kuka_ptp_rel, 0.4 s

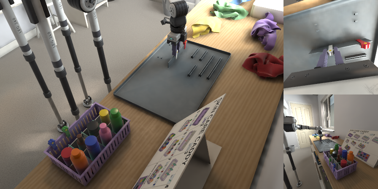R joints -83 89 96 118 93 85 145, 633 172 834, 0 0 -100, 1 100 0, 22. Torso joints 616. Base. Camera 1036 -719 1554, -40 56 -73, 84 54 -5

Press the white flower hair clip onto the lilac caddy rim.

PTP_REL {A1 -0.13, A2 1.43, A3 -2.08, A4 0.28, A5 -2.23, A6 1.15, A7 0.01}
GRIP(0.5)
